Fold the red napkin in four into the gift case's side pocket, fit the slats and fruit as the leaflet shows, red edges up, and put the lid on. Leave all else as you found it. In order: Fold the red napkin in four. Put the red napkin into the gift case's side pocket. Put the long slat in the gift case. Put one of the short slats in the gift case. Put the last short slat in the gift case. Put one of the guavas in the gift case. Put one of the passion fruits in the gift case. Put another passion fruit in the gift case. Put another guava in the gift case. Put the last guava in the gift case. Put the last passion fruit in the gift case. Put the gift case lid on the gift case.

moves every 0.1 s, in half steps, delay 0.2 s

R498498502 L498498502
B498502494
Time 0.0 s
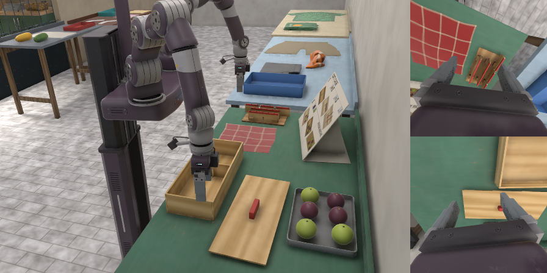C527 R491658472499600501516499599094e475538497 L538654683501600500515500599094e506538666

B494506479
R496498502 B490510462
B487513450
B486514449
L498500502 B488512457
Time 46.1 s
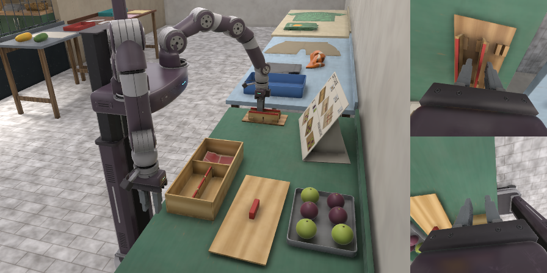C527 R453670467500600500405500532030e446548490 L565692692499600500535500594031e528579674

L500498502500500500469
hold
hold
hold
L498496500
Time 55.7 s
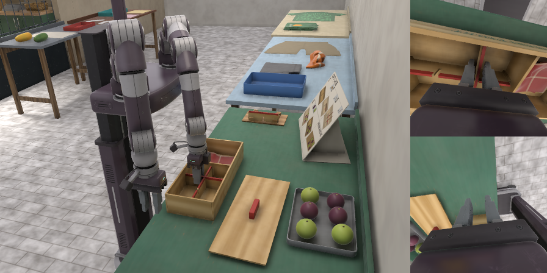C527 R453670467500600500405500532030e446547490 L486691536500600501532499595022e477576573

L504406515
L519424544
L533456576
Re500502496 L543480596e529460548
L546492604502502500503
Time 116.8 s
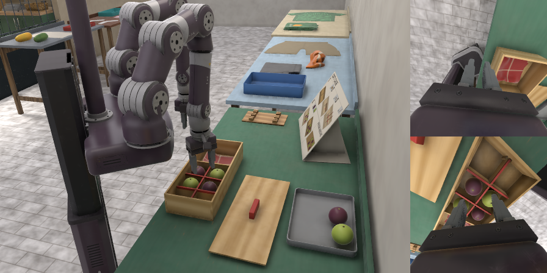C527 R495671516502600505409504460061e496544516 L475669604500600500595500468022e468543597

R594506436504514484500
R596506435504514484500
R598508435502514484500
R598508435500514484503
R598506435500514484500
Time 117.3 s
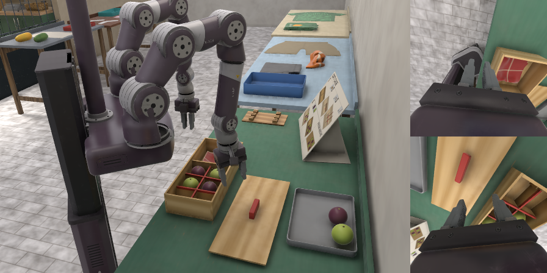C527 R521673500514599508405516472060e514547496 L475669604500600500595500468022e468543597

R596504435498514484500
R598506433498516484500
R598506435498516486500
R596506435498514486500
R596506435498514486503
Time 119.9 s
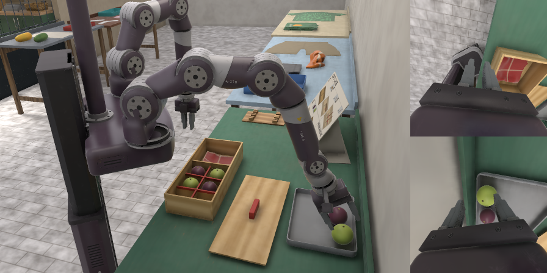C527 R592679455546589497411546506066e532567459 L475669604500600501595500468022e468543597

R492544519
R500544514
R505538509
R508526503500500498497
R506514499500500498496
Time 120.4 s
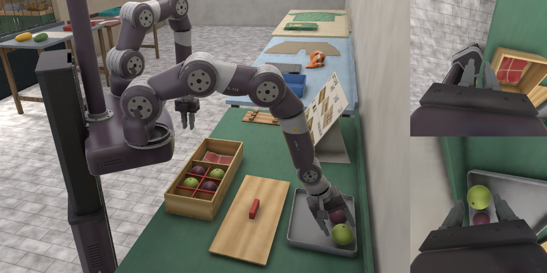C527 R591690459545589497411545505066e533577462 L475669604500600500595500468022e468543597

R502504498500500500497
hold
R498500500500500500497
R498500500
R498500500500500500497
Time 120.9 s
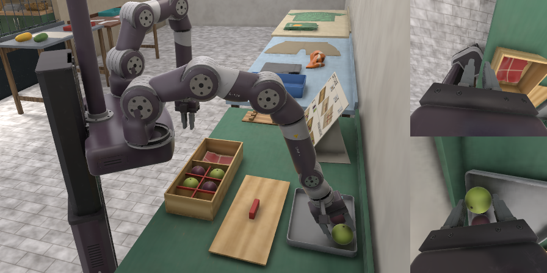C527 R592692459546589496411546505058e534579462 L475669604500600501595500468022e468543597

hold
hold
R498500500500500500497
hold
hold
R498470500
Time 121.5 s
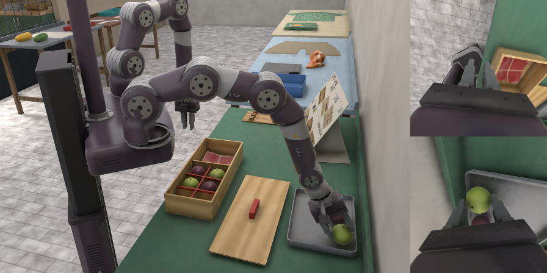C527 R592692459546589496411546505055e534579462 L475669604500600500595500468022e468543597

R496438500
R494408501500500500497
R483402506500498500500
R462420518500494504497
R464462514499494506500
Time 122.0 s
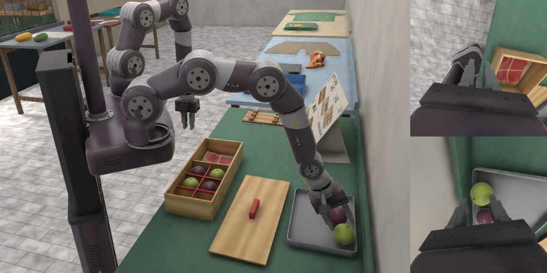C527 R591679459546589496411546505050e531563463 L475669604500600501595500468022e468543597

R485490504500498504497
R498500500
R500498500502500500497
hold
R496496500500500500497
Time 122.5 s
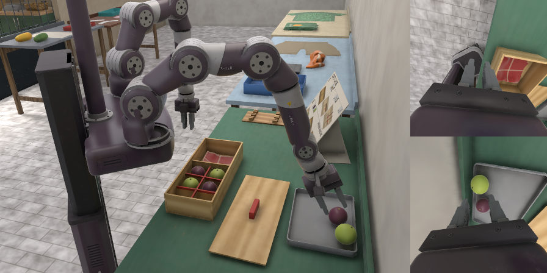C527 R586672461544590497410544503041e529558464 L475669604500600500595500468022e468543597

hold
R500498500500500500497
hold
R498498498500500500497
hold
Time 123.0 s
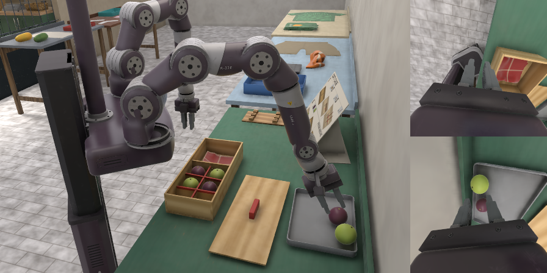C527 R587671461544590498410544503035e529558464 L475669604500600501595500468022e468543597

R498498500500500500497
hold
R498498500500500500497
hold
R498498500500500500497
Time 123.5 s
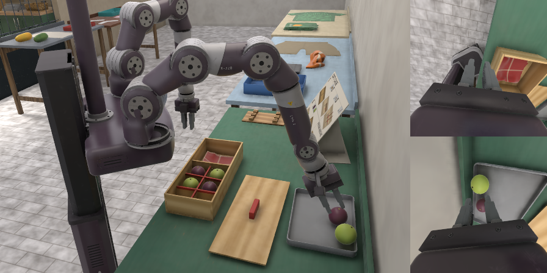C527 R587671461543590498410544503026e529558464 L475669604500600501595500468022e468543597

hold
R498498500500500500497
hold
R498498498500500500497
hold
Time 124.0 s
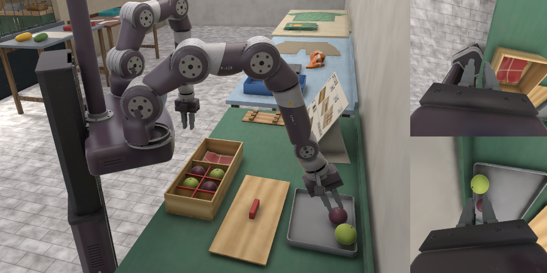C527 R587671461543590498410543503020e529558464 L475669604500600500595500468022e468543597

R498498500500500500497
hold
R498498500500500498497
hold
R498498500500500500497
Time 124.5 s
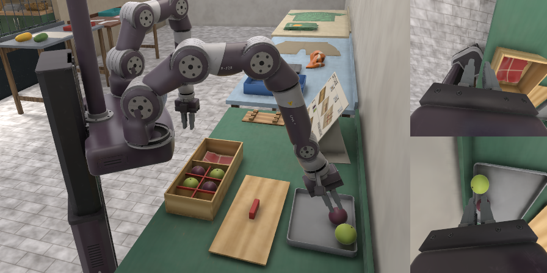C527 R587671461543590498410543503011e529558464 L475669604500600501595500468022e468543597

hold
R500502496500500500540
R512512487500502498540
R523522478500502496540
R529530473502502496526
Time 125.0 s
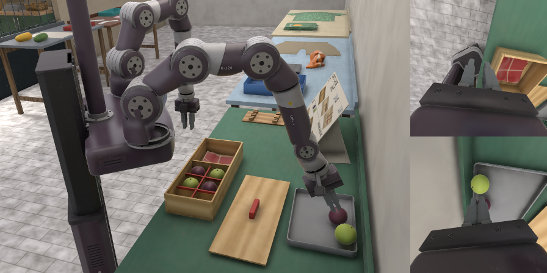C527 R587672461544590497410544503026e530559463 L475669604500600500595500468022e468543597

R529528473502502496500
R523520478
R514510485500502498500
hold
R500498498
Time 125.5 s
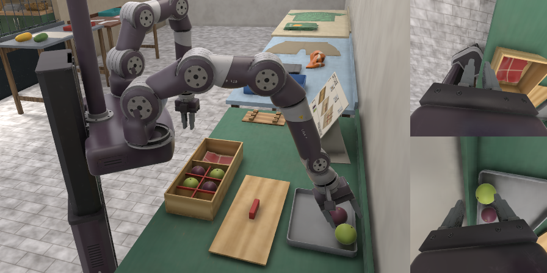C527 R594679455545589498411546505068e533568459 L475669604500600501595500468022e468543597

hold
hold
R493516509
R488532517
R490542517
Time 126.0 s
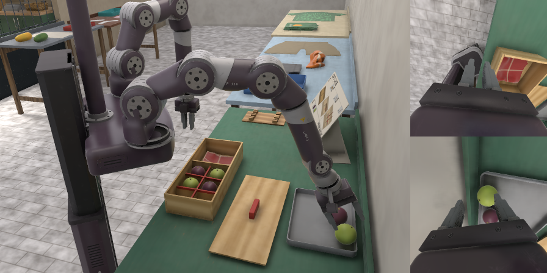C527 R595680455546589497411546506068e533569460 L475669604500600501595500468022e468543597

R499544512
R503538506
R508524501498500498497
R506514501498500498496
R504506500500500500500
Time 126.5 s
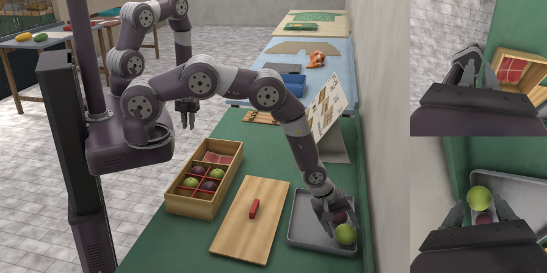C527 R594691458546589497411546505068e534579462 L475669604500600501595500468022e468543597

R500500500500500500497
hold
R498498500500500500497
hold
R498498498500500500497
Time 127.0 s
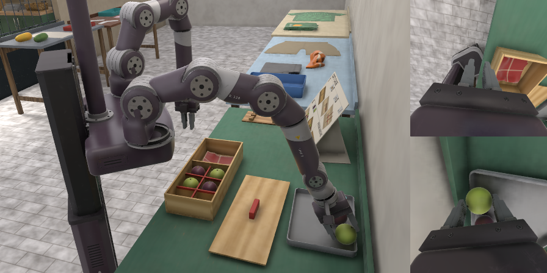C527 R595692458546589497411546505058e534581462 L475669604500600501595500468022e468543597

hold
hold
R498498500
R498498500500500498497
R498498500500500498496
R498498500500500500508
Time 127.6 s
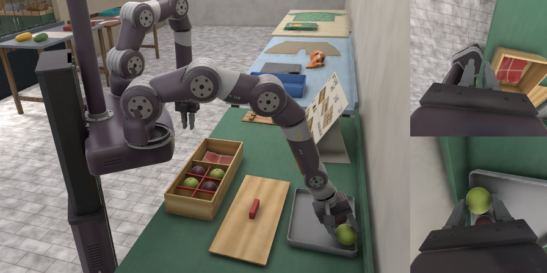C527 R595692458546589497411546505056e534581462 L475669604500600501595500468022e468543597

hold
hold
hold
hold
R498468500
R498434500
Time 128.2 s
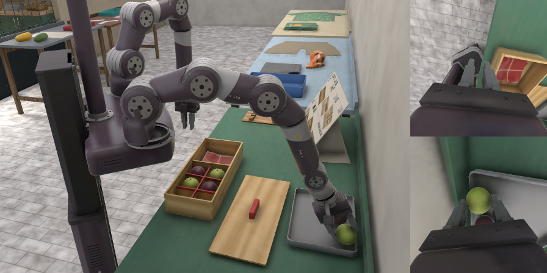C527 R595692458546589497411546505055e534581462 L475669604500600501595500468022e468543597

R494408503
R481402508
R452418519499494506500
R422446531499488512500
R405474539498486514500
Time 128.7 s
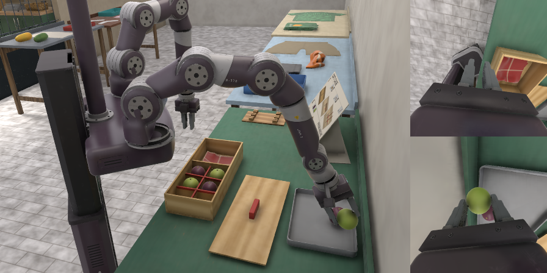C527 R593673460546589497412546505055e530560463 L475669604500600501595500468022e468543597

R398494543498484516500
R394500544498484516500
R394502546498484516500
R392502546498484516500
R392502544500484514500
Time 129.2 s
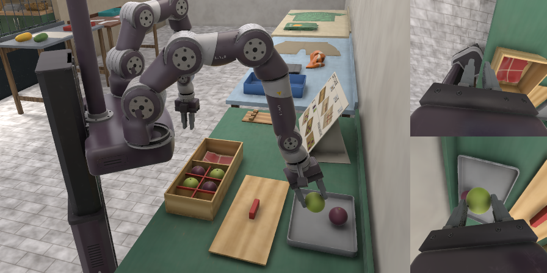C527 R567669470535594500407535492055e523548470 L475669604500600500595500468022e468543597

R394500544500484514500
R394500544500484516500
R390502546500484516500
R392502544500486516500
R392500544498486516500
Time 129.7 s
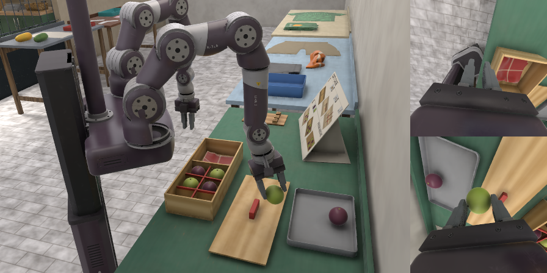C527 R539669482522597503405522478055e517544480 L475669604500600501595500468022e468543597

R392500544498484516500
R390502544498484516500
R392502544498486516500
R392500542496486514500
R399500539496486514500
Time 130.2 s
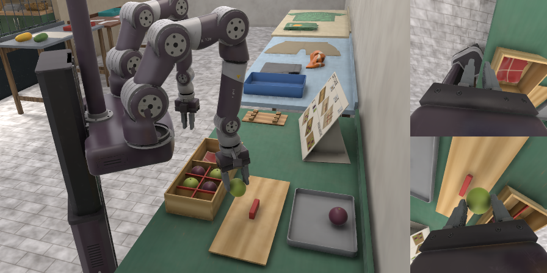C527 R511670494509600503407509465055e509543496 L475669604500600501595500468022e468543597

R422500527497488510500
R450498516499492506500
R471498507500496504500
R486498502
R494498499
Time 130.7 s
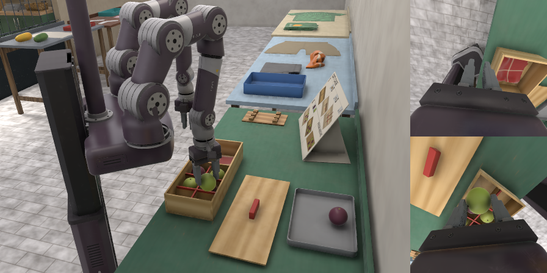C527 R492670502501600500410501456055e498544509 L475669605500600500595500468022e468543597

hold
hold
hold
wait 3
R498500498
hold
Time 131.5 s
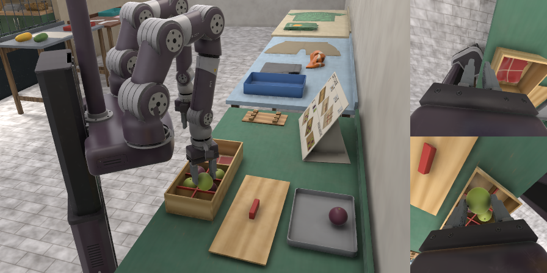C527 R491670502501600499410500456055e497544510 L475669604500600500595500468022e468543597

hold
R498498496
hold
hold
R494522497502500502500
R491546495
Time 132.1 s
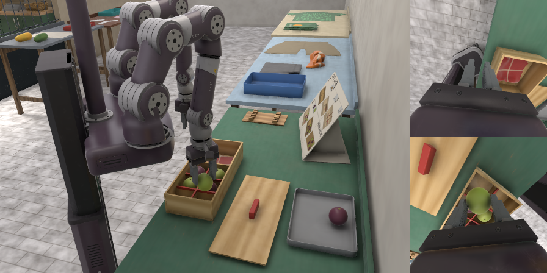C527 R491670502501600499410500456055e498544509 L475669604500600500595500468022e468543597

R493554495
R496552498
R498546498
R498542498
R496532496
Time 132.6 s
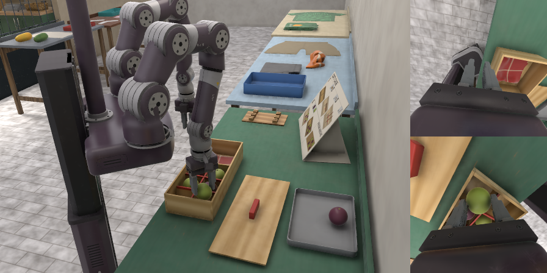C527 R490683501499600500410499456055e502559514 L475669604500600500595500468022e468543597

R498522498500500500510
R498510498500500500504
hold
hold
hold
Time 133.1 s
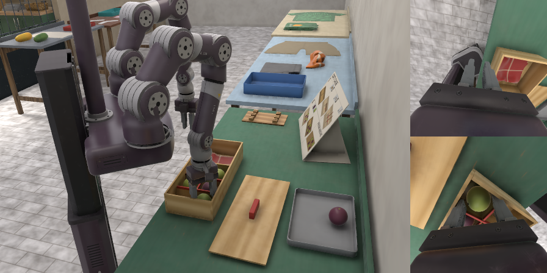C527 R489689501499600500410499456058e503564515 L475669605500600500595500468022e468543597

hold
hold
R500478498
R500450498
R500426498
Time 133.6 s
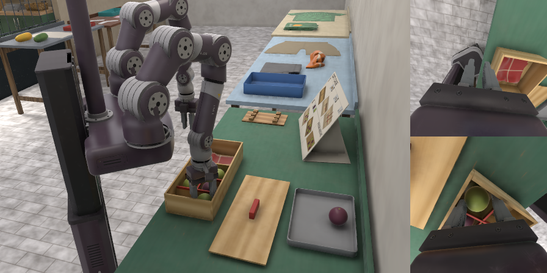C527 R489688501499600499410499456059e502563514 L475669605500600500595500468022e468543597

R507418495502502498500
R538430488502504496500
R573456480505506495503
R598484473505508491500
R608502470506510487500
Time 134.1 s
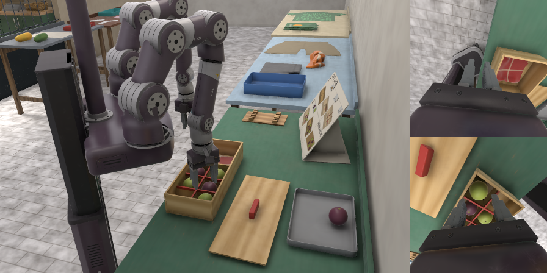C527 R495671500501600502410502457059e503544503 L474669604500600500595500468022e468543597

R610510471504512486500
R610510471504512484500
R606508472502510484500
R608508470502510484500
R608508470502510484503
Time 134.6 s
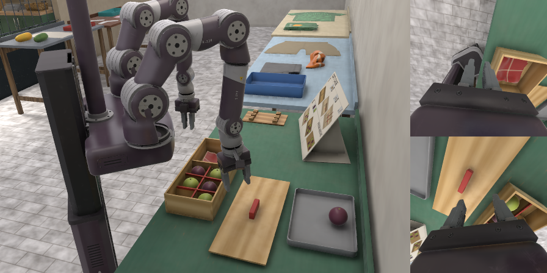C527 R523672493512599507407514466062e515546488 L475669604500600500595500468022e468543597

R608508470500512484500
R610510471500512484500
R608508470502510484500
R608508470502510484500
R608508470500512484500
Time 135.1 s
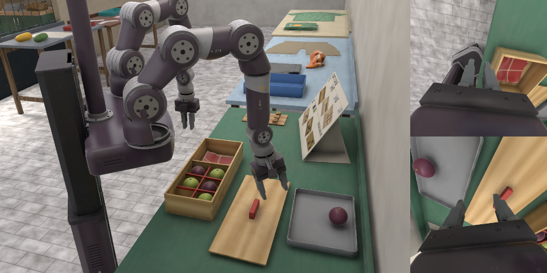C527 R552676486525597506407526475065e523553479 L475669604500600500595500468022e468543597

R608508470502512484503
R608506470504510484500
R606506470504510484500
R600506471504510484500
R577504477501508488500
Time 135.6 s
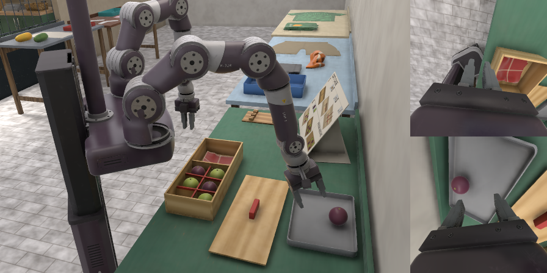C527 R581679479538592505409538485068e530564473 L475669604500600500595500468022e468543597

R550502484501506492500
R529498489
R515496494500500496500
R506496497
hold
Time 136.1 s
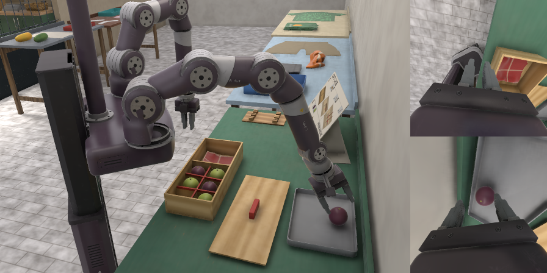C527 R596680475545589504411545490068e534569471 L475669604500600501595500468022e468543597

hold
hold
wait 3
R496498502
hold
hold
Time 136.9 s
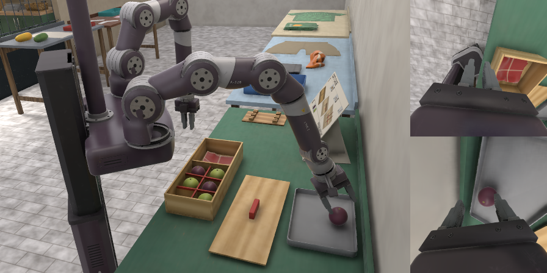C527 R597680475545589504412546490068e534569471 L475669604500600500595500468022e468543597

hold
R487512507
R478526514
R482536514
R492540513
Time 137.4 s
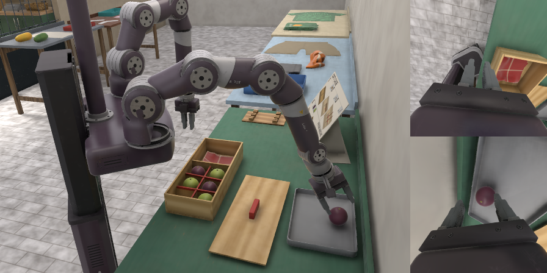C527 R595683477545589504412546490068e533572472 L475669604500600501595500468022e468543597

R501534508e495544507
R506524503500502500497
R506514499500502498496
R504506498
R500502498500500500497
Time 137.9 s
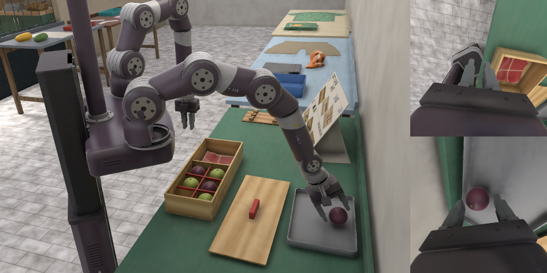C527 R595691479545589504411546491064e532581473 L475669604500600501595500468022e468543597

hold
R498498500500500500497
hold
R498498500500500500497
hold
